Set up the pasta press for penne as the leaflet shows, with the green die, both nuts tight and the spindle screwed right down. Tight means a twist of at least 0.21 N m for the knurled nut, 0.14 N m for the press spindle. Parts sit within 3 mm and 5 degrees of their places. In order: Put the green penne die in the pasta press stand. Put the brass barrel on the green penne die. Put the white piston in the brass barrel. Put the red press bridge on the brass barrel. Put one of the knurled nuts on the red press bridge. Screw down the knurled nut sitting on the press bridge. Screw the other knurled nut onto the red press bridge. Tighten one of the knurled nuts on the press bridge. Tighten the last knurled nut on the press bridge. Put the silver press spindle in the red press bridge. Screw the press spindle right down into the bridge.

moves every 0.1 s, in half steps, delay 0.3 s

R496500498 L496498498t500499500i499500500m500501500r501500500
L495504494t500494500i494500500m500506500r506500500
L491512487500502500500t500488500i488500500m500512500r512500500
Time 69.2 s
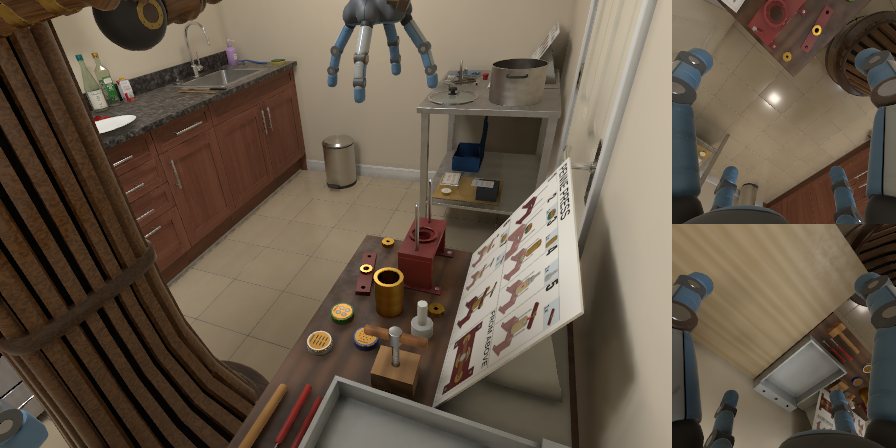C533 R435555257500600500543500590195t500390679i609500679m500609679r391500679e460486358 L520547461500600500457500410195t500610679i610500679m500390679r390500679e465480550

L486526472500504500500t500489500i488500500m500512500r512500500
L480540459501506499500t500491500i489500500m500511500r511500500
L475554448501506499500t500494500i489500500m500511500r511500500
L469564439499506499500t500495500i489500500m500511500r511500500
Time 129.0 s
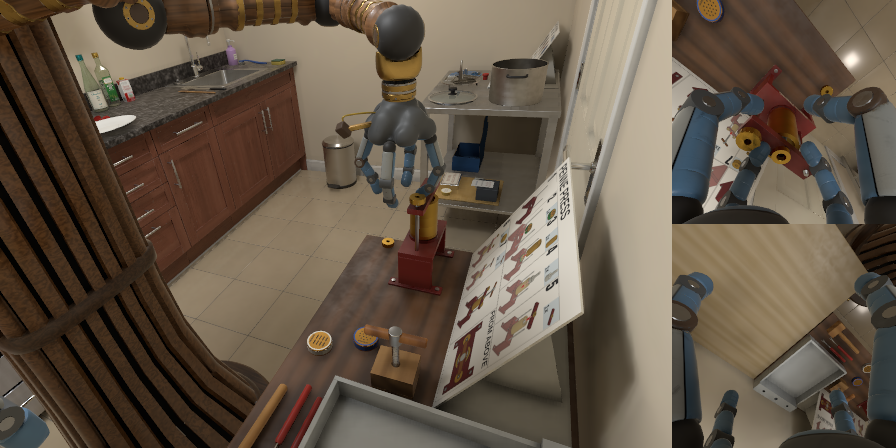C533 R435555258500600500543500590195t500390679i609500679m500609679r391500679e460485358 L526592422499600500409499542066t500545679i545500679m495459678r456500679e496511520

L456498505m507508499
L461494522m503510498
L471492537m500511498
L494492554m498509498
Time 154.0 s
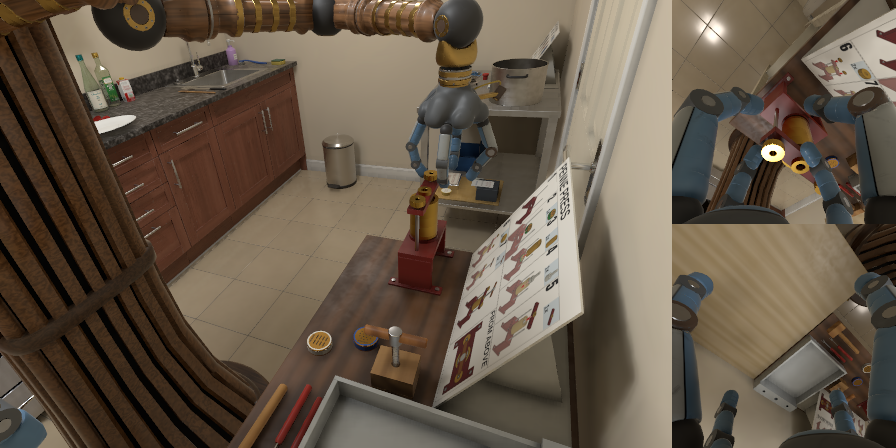C533 R435554258500600500543500590195t500390679i609500679m500609679r391500679e460485358 L554592439500600500591500459078t500545679i544500679m500447680r456500679e493517524

L478488436m497505499
L456498472m494501500
L448504517m496498501
L462506545m496496501
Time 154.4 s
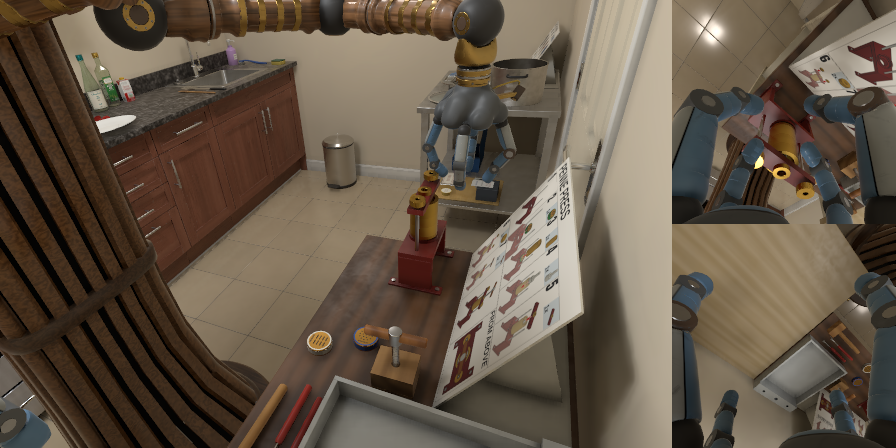C533 R435555258499600500543500590195t500390679i609500679m500609679r391500679e460485358 L559591432499600500591501459067t500545679i544500679m506458678r456500679e498516516

L483504550
L507502544m504495501
L525500534m509496501
L537498515m510502500
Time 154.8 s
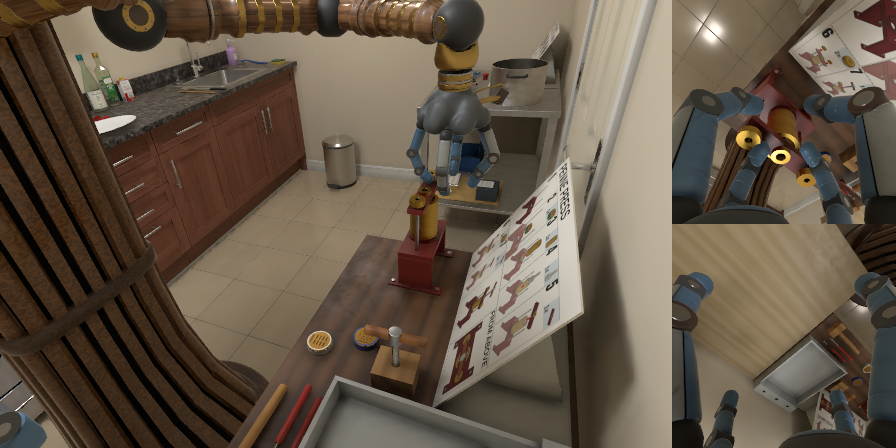C533 R435555257500600500543500590195t500390679i609500679m500609679r391500679e460485358 L551591432501600500591499459066t500545679i544500679m496459677r456500679e495517521

L538498498m507507499
L523498490m504510498
Lm500511498
L497494497m499508499
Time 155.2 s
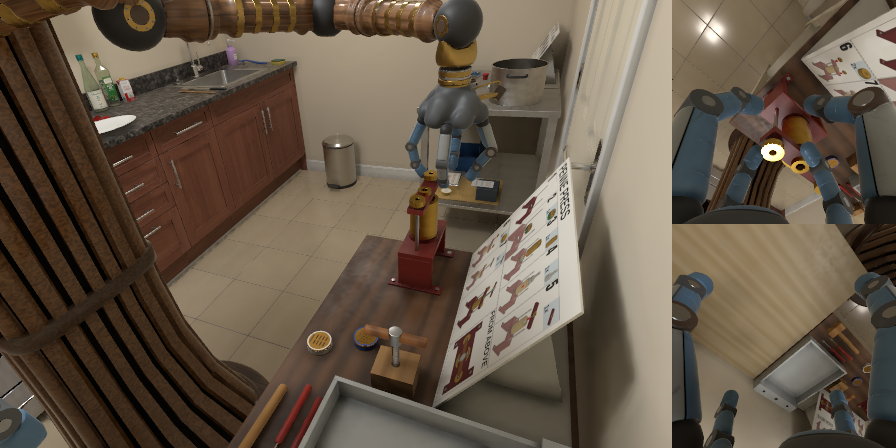C533 R435554258500600500543500590195t500390679i609500679m500609679r391500679e460485358 L554592439500600500591500459078t500545679i544500679m500447680r456500679e493517524

hold
L499496496m497503499
L508496482m496501500
L515494465m495500500
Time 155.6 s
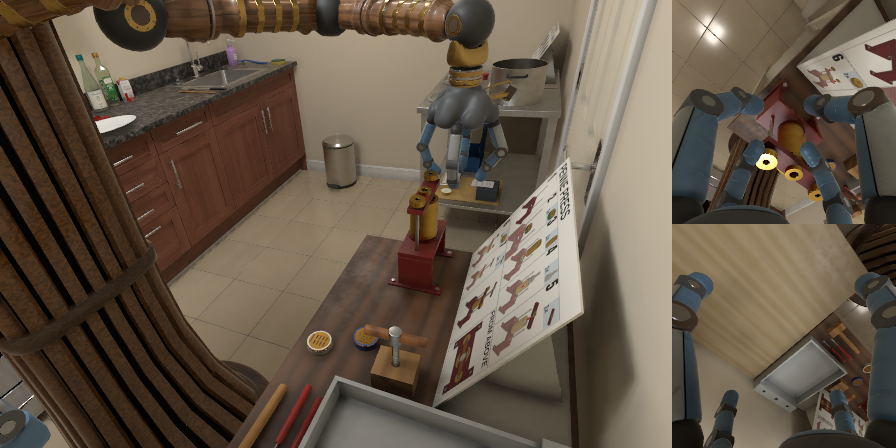C533 R435555257499600500543500590195t500390679i609500679m500609679r391500679e460485358 L558592438500600500591500459068t500545679i544500679m505457678r456500679e494517522

L500492446m495499500
L478492439m494497500
L456498475m498497500
L447504518m500497501e480516531
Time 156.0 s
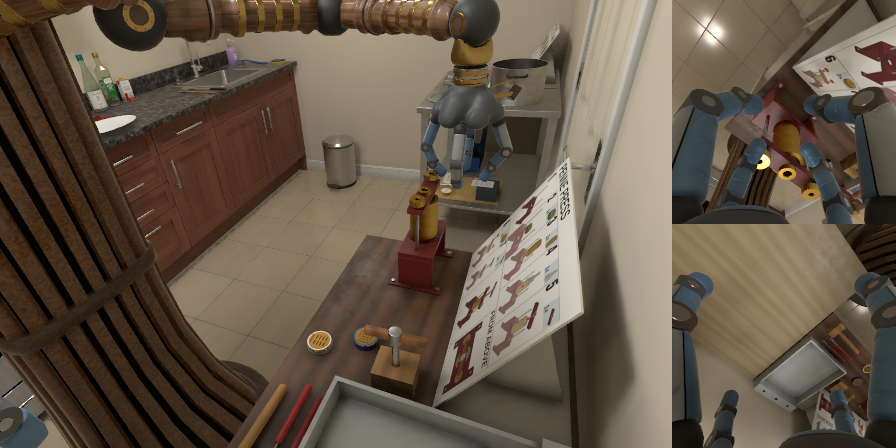C533 R435554258500600500543500590195t500390679i609500679m500609679r391500679e460485358 L560591435500600500591500458066t500545679i544500679m504459678r456500679e497516518

L461504546
L483502550
L507502544
L525500534m505499500
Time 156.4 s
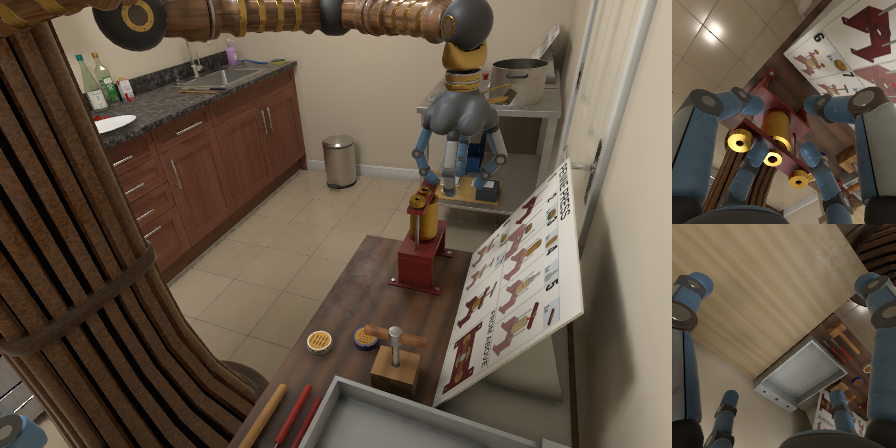C533 R435555257500600500543500590195t500390679i609500679m500609679r391500679e460485358 L552591429500600501591500459068t500545679i544500679m499457678r456500679e497517518

L536500513m507504499
L540498494m507508498
L534494475m506512497
L523492460m502513497
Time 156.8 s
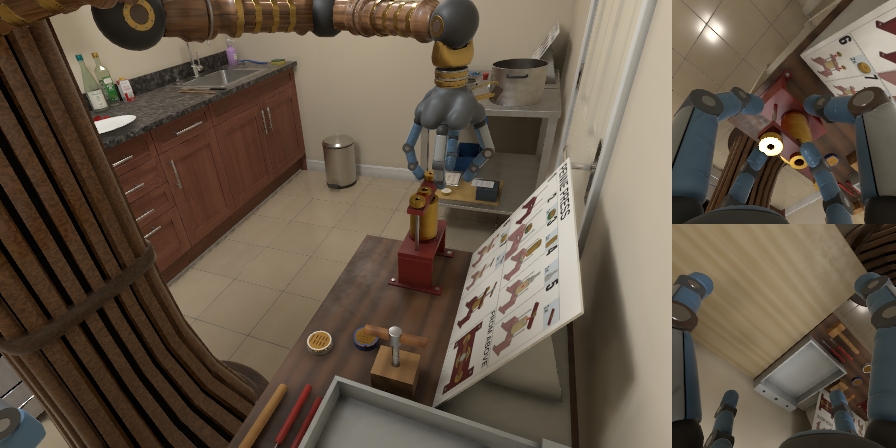C533 R435554258500600500543500590195t500390679i609500679m500609679r391500679e460485358 L552592438500600500591500459077t500545679i544500679m495448680r456500679e493517524

L500488443m499511498
L478488439m498506499
L459496475m496499500
L448506517m496496501
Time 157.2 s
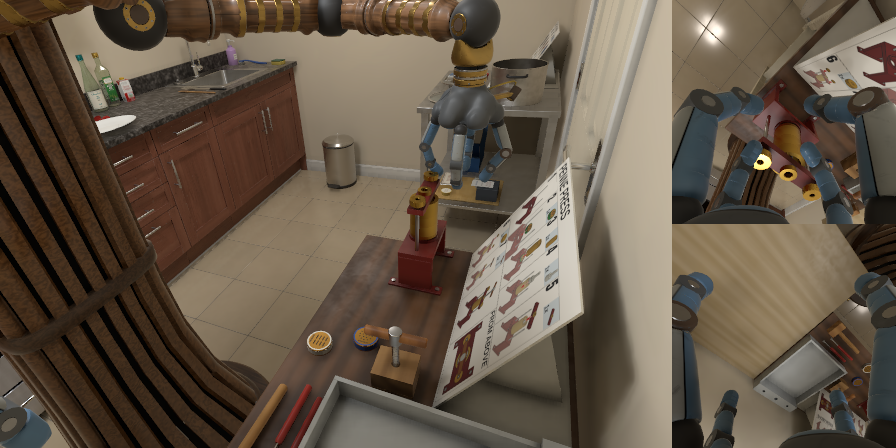C533 R435555258499600500543500590195t500390679i609500679m500609679r391500679e460485358 L559592436499600500591501459073t500545679i544500679m506452679r456500679e497516518

L461506543m496495501
L483502550
L506502546m504494502e485510522
L526500535m509496502
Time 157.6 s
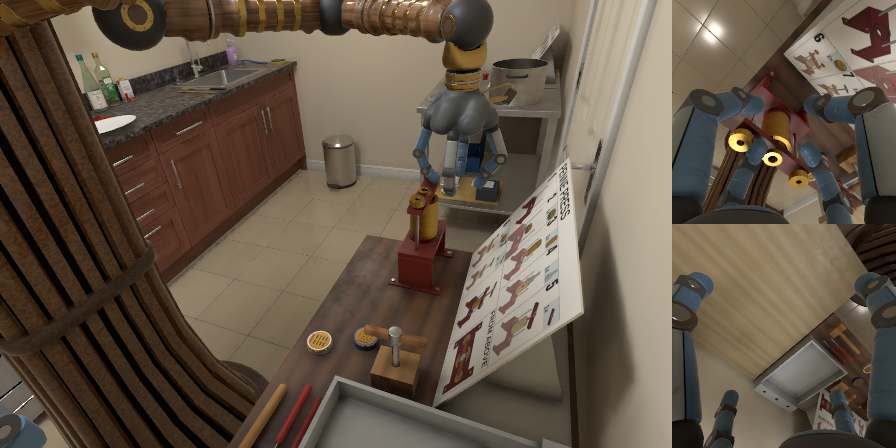C533 R435555257500600500543500590195t500390679i609500679m500609679r391500679e460485358 L554591428500600501591500459066t500545679i544500679m503459677r456500679e497516518

L537498515m510502500
L540498494m507507499
L534496475m504509498
L522490462m500510498
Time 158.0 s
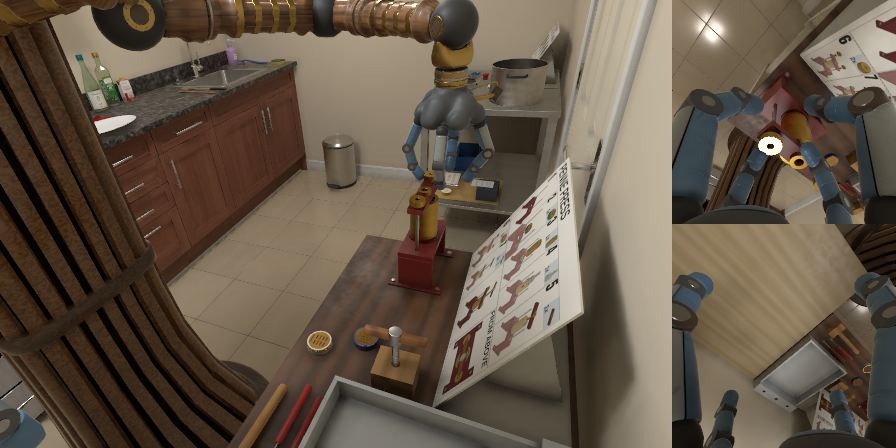C533 R435554258500600500543500590195t500390679i609500679m500609679r391500679e460485358 L552592438500600500591500459077t500545679i544500679m496448680r456500679e493517524

L500486443m498509498
L479488438m494507498
L458498474m495501500
L447506518m497498500
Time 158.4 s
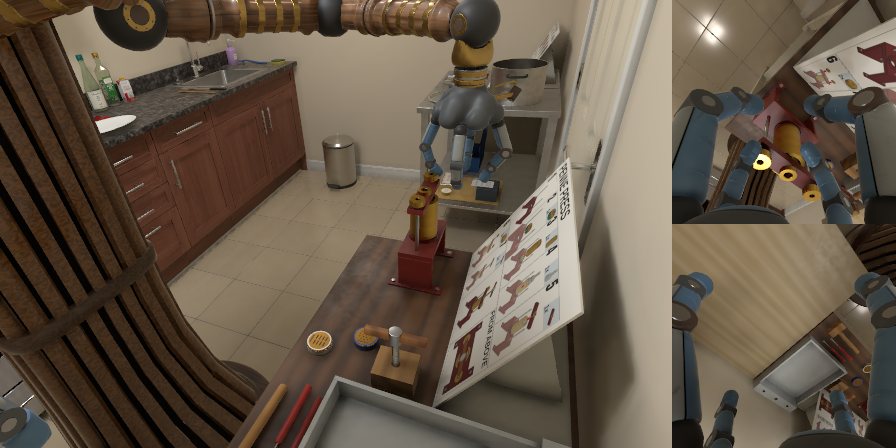C533 R435555258499600500543500590195t500390679i609500679m500609679r391500679e460485358 L559592436499600500591501459074t500545679i544500679m507451680r456500679e497516518

L462506545m498497501
L483502550m499497501
L507500544m504495502
L526500535m509496501
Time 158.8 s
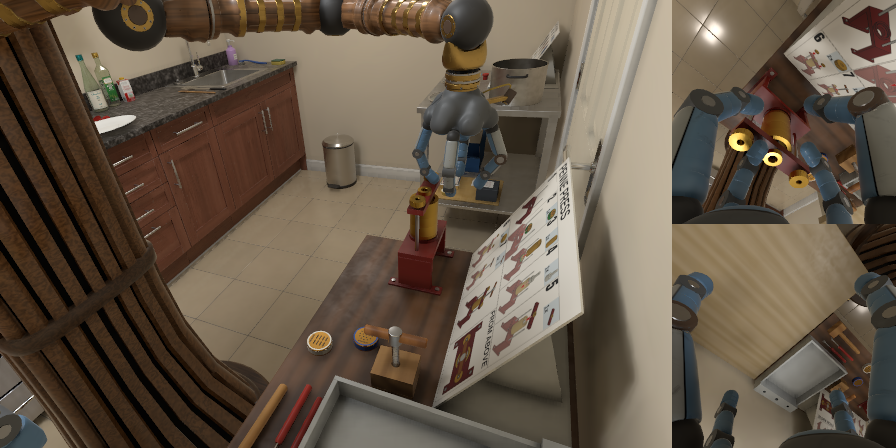C533 R435555257500600500543500590195t500390679i609500679m500609679r391500679e460485358 L552591429500600501591500459067t500545679i544500679m501458678r456500679e497516518

L537500515m510502500
L539498495m508507498e519508470
L534494475m504510498
L523490460m500511497
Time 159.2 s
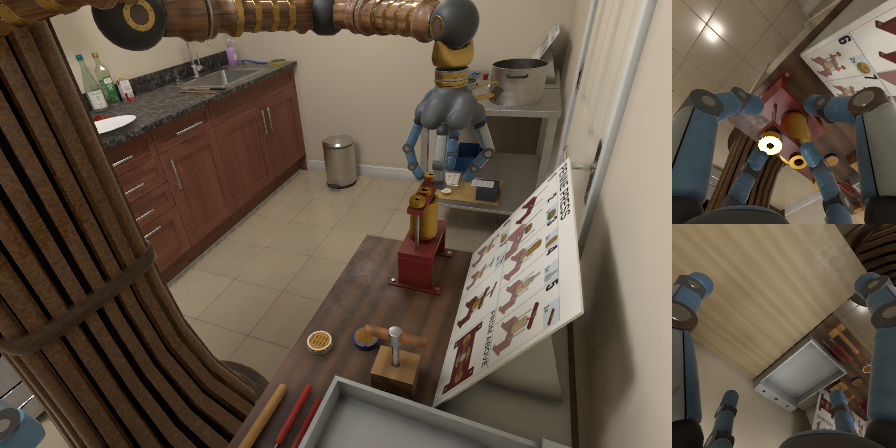C533 R435554258500600500543500590195t500390679i609500679m500609679r391500679e460485358 L552592438500600500591500459077t500545679i544500679m495448680r456500679e493517524

L500488443m499509498
L478488439m498505499
L459496475m496500500
L448504517m496497501
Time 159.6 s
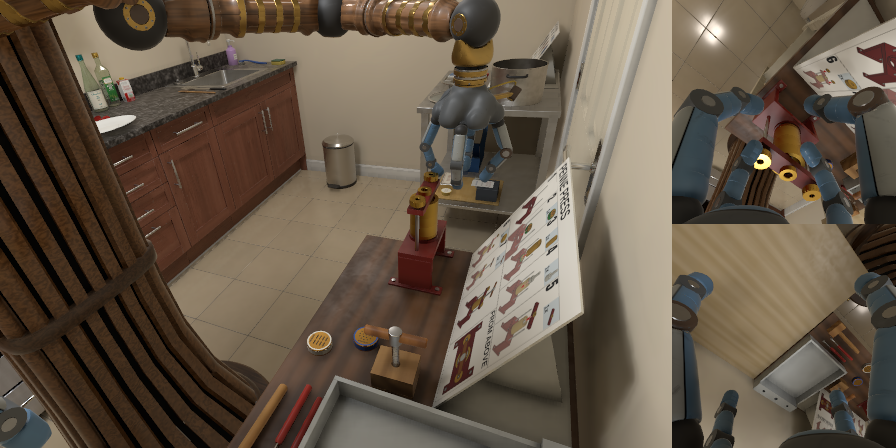C533 R435555258499600500543500590195t500390679i609500679m500609679r391500679e460485358 L560592435499600500591501459070t500545679i544500679m506455678r456500679e497517518

L462506545
L483502550m499497501
L506502546m504495502
L526502535m506496502
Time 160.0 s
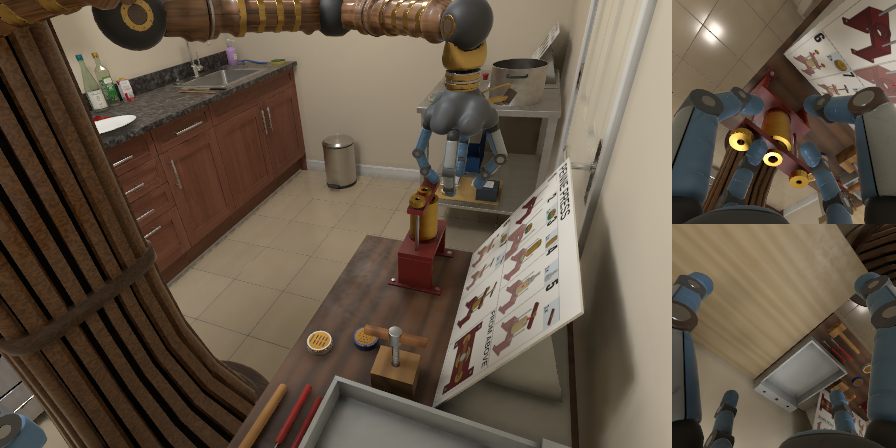C533 R435555257500600500543500590195t500390679i609500679m500609679r391500679e460485358 L552591429500600500591500459067t500545679i544500679m501458678r456500679e496517518

L537500515m508502500
L540498494m508507498
L534494475m507511497
L523492460m503512497
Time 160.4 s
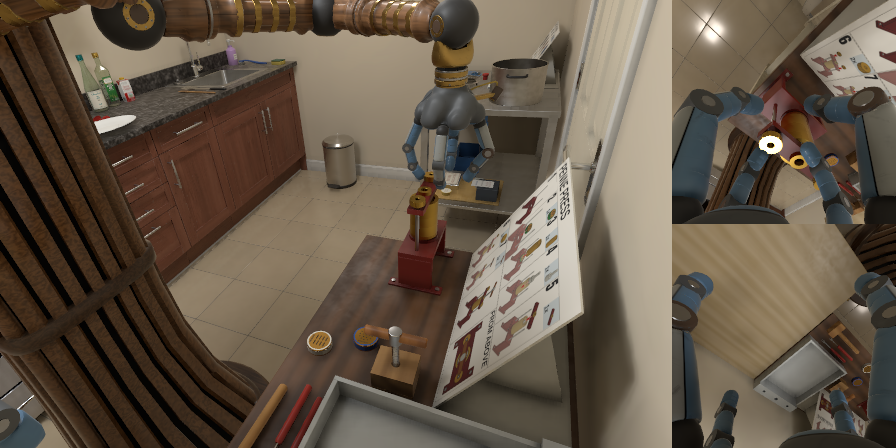C533 R435554258500600500543500590195t500390679i609500679m500609679r391500679e460485358 L552592438500600500591500459077t500545679i544500679m494448680r456500679e493517524

L500488443m500510498
L478488439m499506499
L459496475m496500500
L448506520m495497501e480520531
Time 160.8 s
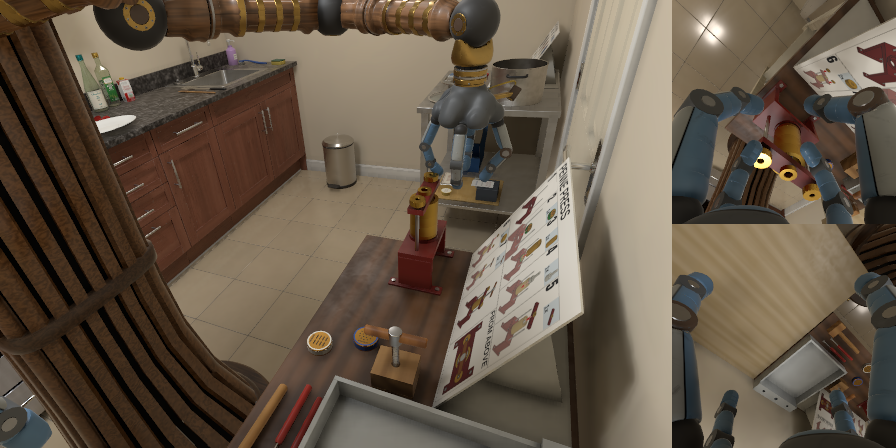C533 R435555258499600500543500590195t500390679i609500679m500609679r391500679e460485358 L560592435499600500591501459070t500545679i544500679m506455678r456500679e497516518

L461506546e472518544
L483504550m499496501
L507502544m504494502
L526502535m507494502
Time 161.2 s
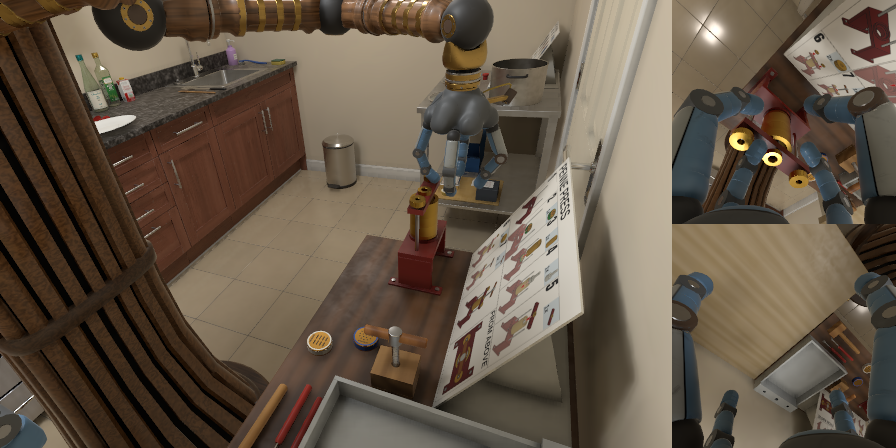C533 R435555257500600500543500590195t500390679i609500679m500609679r391500679e460485358 L552591429500600500591500459066t500545679i544500679m501459678r456500679e496517518

L539500516m509501500
L540498499m510507499
L527498494m510514498
L513498496500502497500m511522496
